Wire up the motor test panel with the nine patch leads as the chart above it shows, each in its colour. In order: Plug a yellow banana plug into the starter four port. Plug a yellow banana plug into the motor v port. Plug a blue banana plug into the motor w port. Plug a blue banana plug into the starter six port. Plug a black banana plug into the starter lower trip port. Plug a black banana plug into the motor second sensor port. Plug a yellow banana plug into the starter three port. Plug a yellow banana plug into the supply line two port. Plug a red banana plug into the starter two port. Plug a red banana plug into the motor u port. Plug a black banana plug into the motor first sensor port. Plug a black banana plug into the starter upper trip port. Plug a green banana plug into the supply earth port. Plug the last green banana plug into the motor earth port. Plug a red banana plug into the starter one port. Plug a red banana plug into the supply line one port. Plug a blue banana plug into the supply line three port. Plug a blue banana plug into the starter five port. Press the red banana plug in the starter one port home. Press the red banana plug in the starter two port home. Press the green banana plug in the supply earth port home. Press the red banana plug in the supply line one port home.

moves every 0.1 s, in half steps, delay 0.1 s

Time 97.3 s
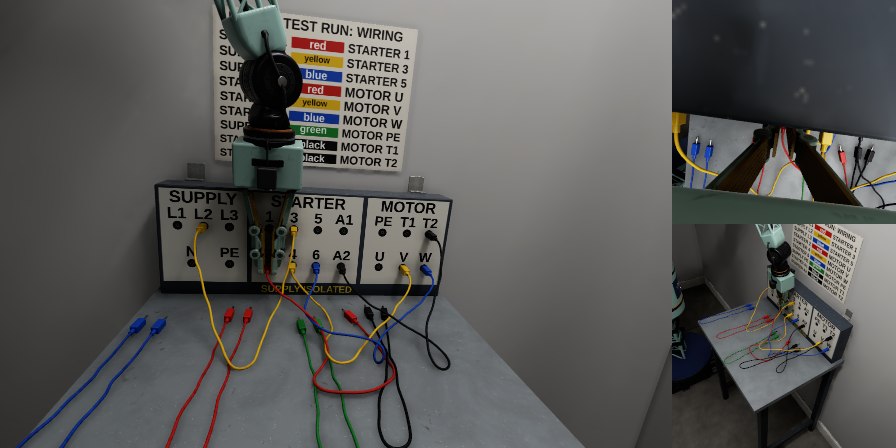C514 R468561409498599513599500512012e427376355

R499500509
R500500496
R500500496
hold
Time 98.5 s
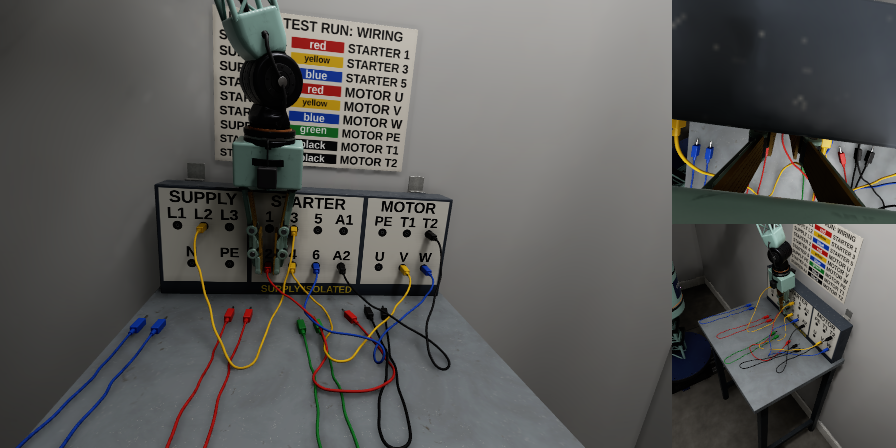C514 R468560410498599514599500512022e427375354

R501416497
R504404498500498500500
R509408496500494500500
R526426485499488503500
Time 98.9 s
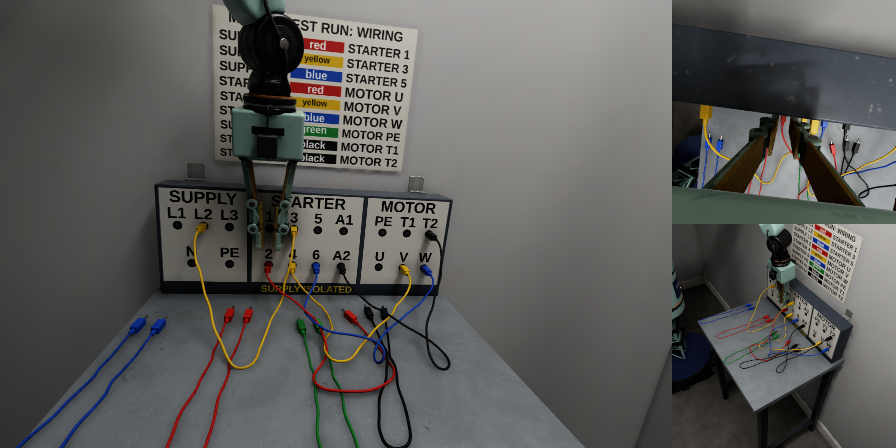C514 R469543409499599514599499513022e420363346

R553450470499480503500
R577478460499472503500
R589502453500468500500
R594520451500466500500
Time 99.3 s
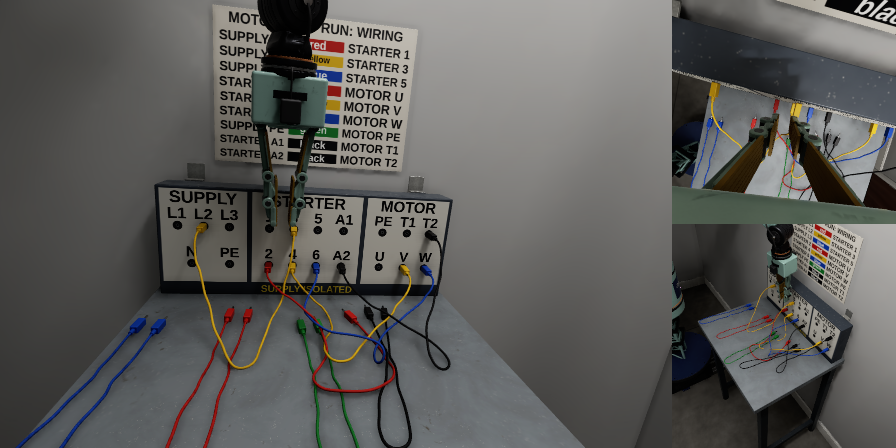C514 R480534403496599513596500528022e426363338

R593530447500466500500
R586548452499472498500
R574566459499482498500
R554584469
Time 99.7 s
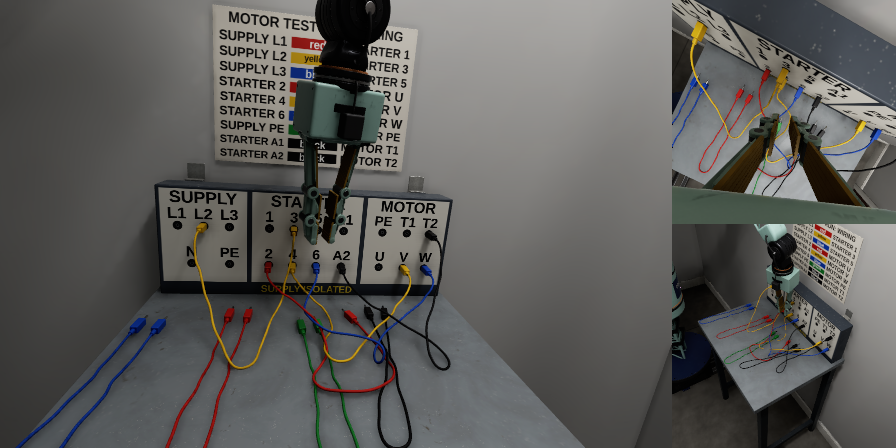C514 R498541393492599512587501548022e441373335

R536598481
R514596492500500496500
R506586498
R502574499
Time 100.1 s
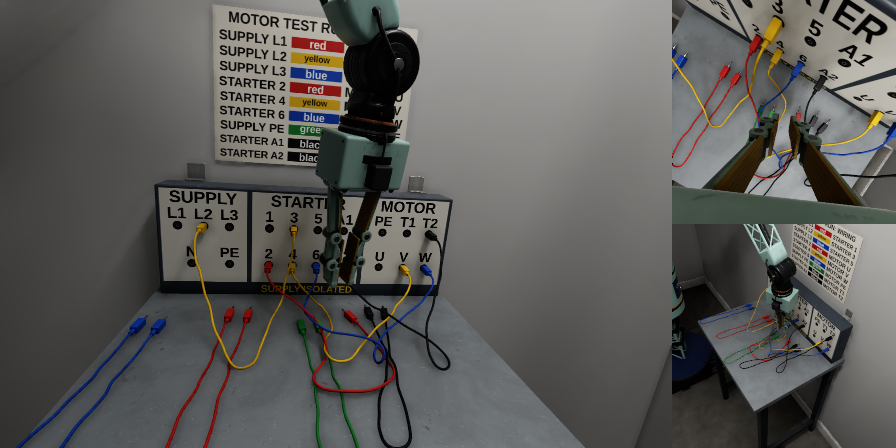C514 R505560389491599512586502551022e451386338

R501564502
R507548506
R520528513
R532510520
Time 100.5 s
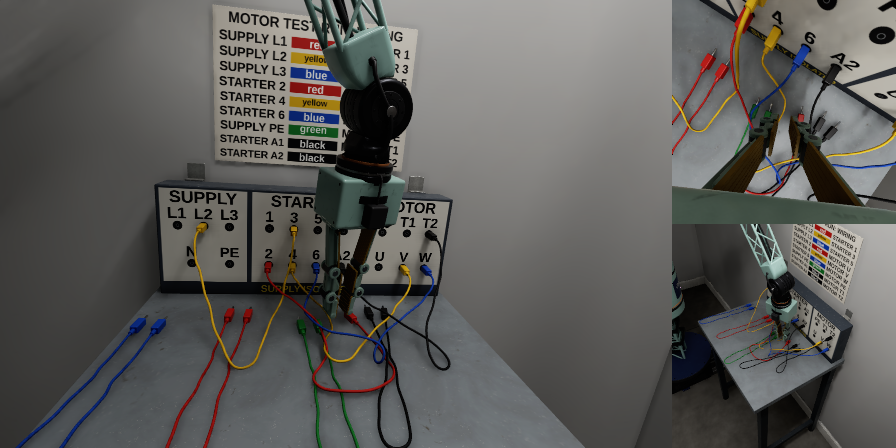C514 R507572390492599512586501550022e455393341

R532502520
R525500514
R516500508
R509502505
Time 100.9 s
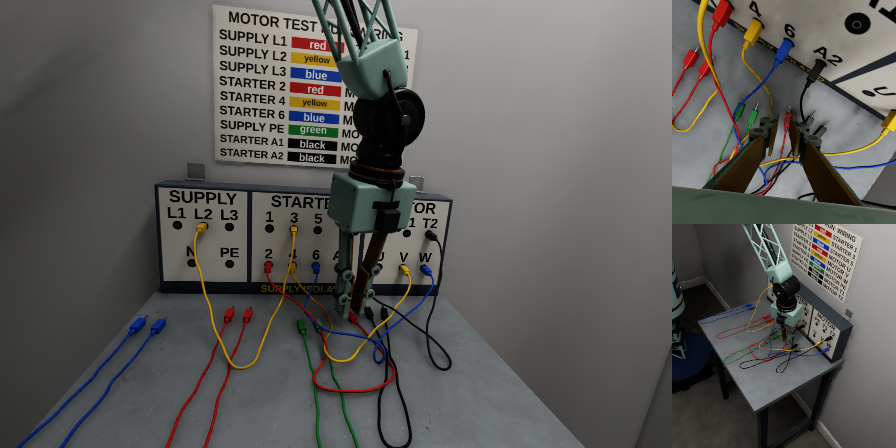C514 R512573393492599512586501550022e457397342

hold
hold
hold
R500512500500502500500
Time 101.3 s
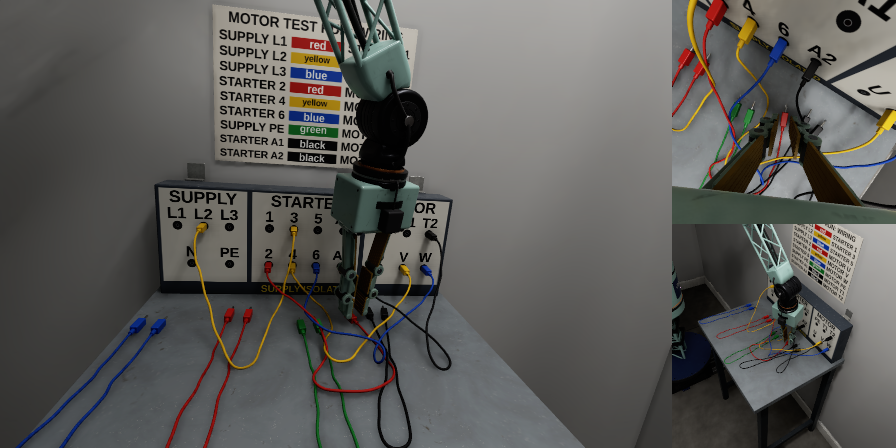C514 R512573394493599512587500550022e457397342

R500522500500504500500
R501526502
R501516502
hold
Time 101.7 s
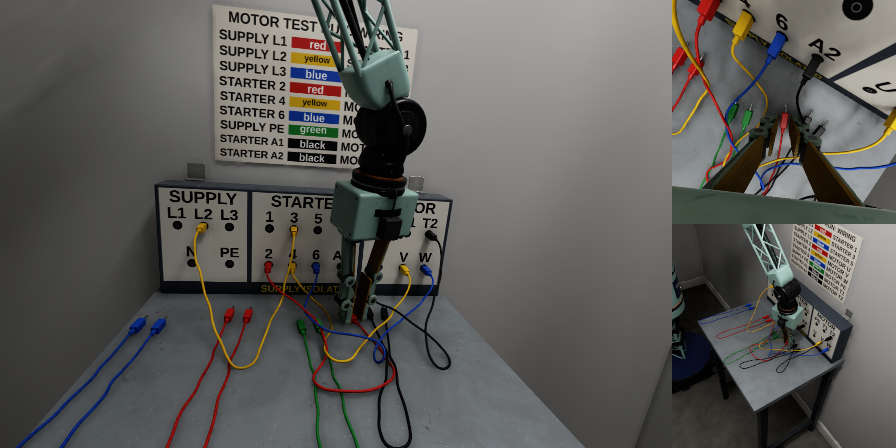C514 R512577394493599512587500549022e458400343

hold
hold
R502502499500500500490
R502502499500500500490
R500502500500500500490
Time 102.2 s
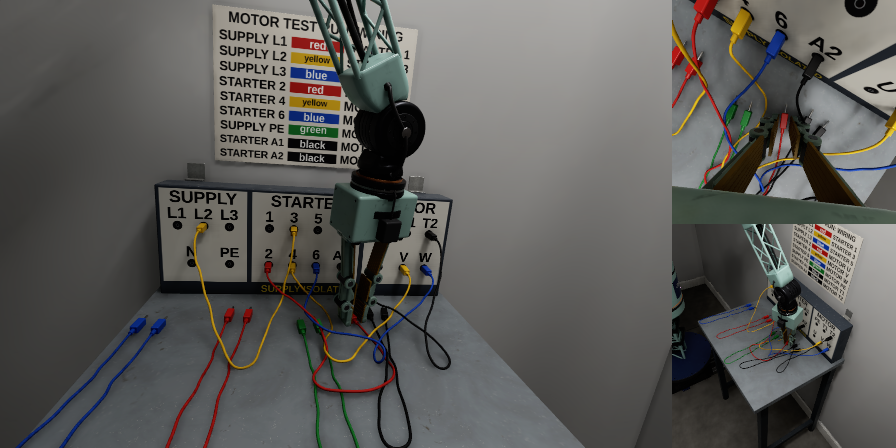C514 R512577394493599512587500549018e458400343

hold
R500502500500500500487
hold
hold
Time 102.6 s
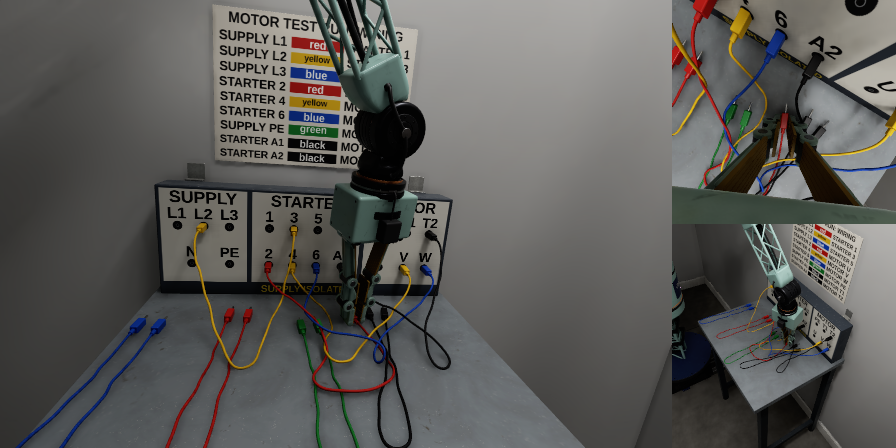C514 R512577394493599512587500549013e458400343

hold
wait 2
R497496488
R493490477
R491486467
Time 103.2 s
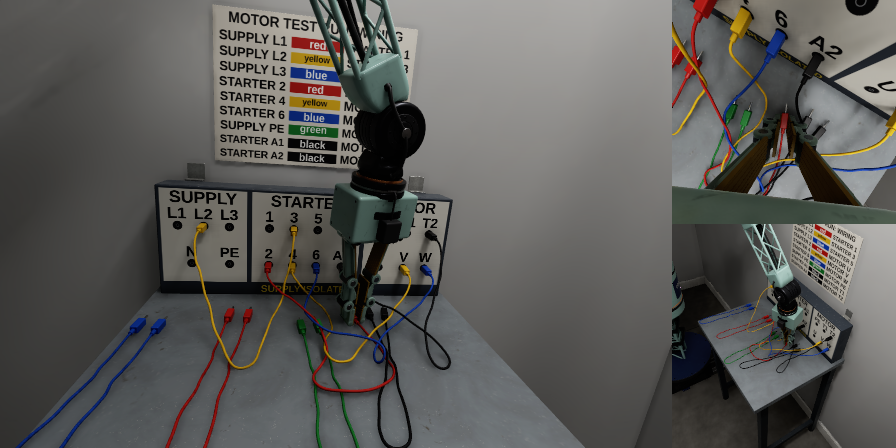C514 R512576392493599512587500549012e458398342

R491484467
R493468477
R497444493498502501500
R503422501498508501500
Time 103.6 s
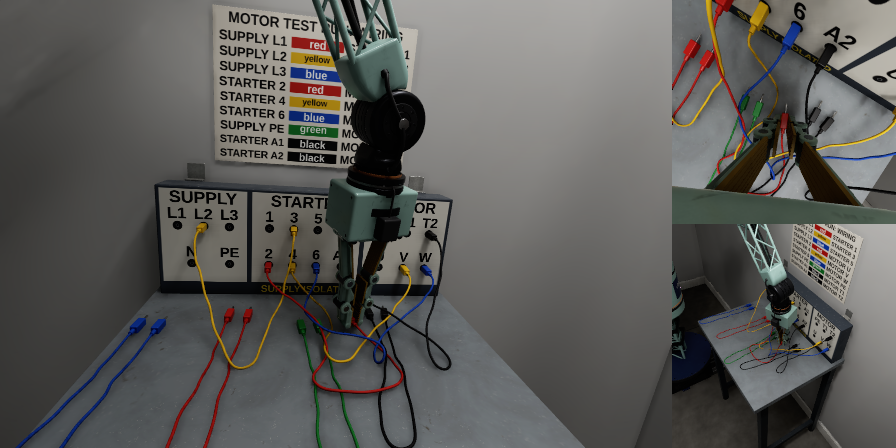C514 R510572387494599513588499548012e456391338

R508420510498516501500
R523438525499524503500
R537466543499530503500
R550498555499534503500
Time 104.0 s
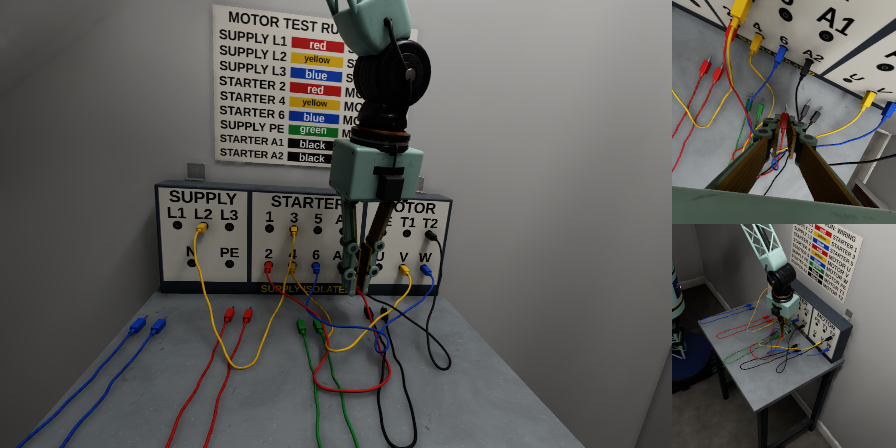C514 R513557390495599513593500536012e452386337

R554514560500534500500
R553520563503528497500
R552522563503520497500
R539518553503512497500
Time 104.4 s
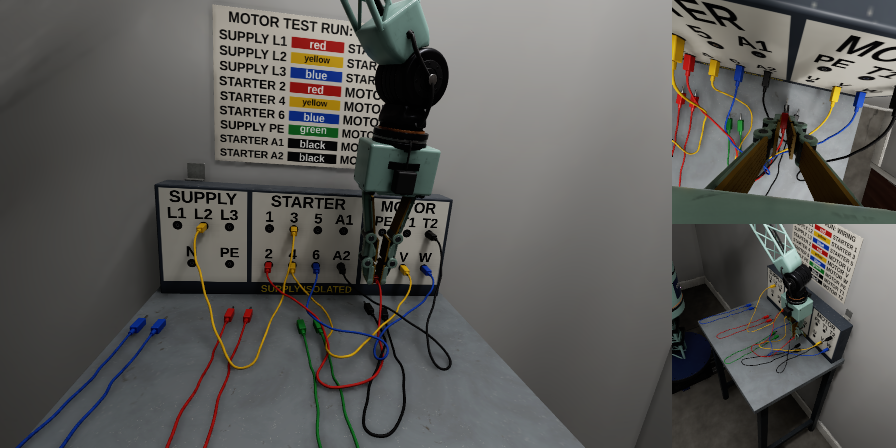C514 R524559402496599512599502516012e456397344

R524512542
R509506527
R502502516
hold
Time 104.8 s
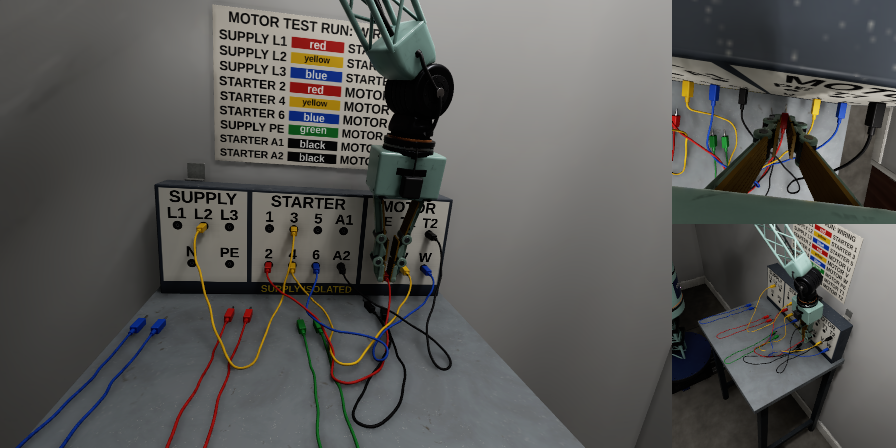C514 R528561410497599513599501512012e457401347

hold
hold
hold
R499500507502500499500
